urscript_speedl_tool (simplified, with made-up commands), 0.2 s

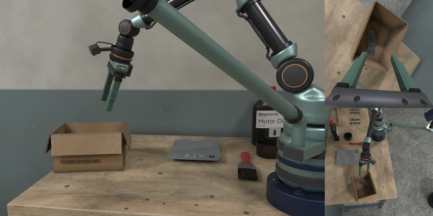R -173 135 885, -35 92 17, -36 -30 88, 60. Camera 340, 0 17 98, 100 1 0

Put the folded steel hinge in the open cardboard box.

speedl(in_tool([-0.002, 0.000, -0.006, -0.05, 0.02, 0.00]), a=5)
rq_move(64)
